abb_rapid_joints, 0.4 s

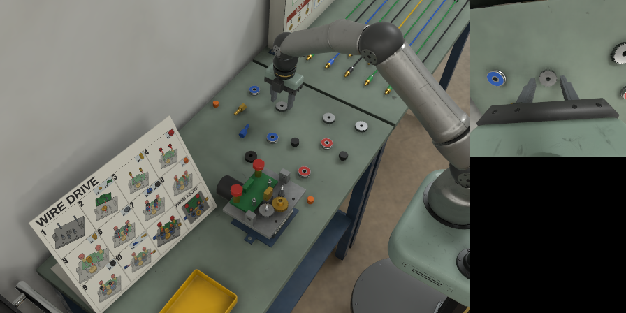R joints -3 46 -16 85 15 51 72, 631 -79 30, 0 0 -100, -100 0 0, 49. Torso joints 482. Base. Camera 43 991 1249, 37 -51 -78, -82 -58 -1
MoveAbsJ [-3.0,45.9,-16.3,85.0,15.0,51.1,72.1], vmax, fine, tool0;
g_MoveTo 49.4;
Set_torso [482.1];
Set_base [0.0,0.0,0.0];

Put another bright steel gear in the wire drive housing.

MoveAbsJ [-2.8,47.1,-15.9,85.4,15.4,49.5,71.8], vmax, fine, tool0;
Set_base [0.0,0.2,0.0];
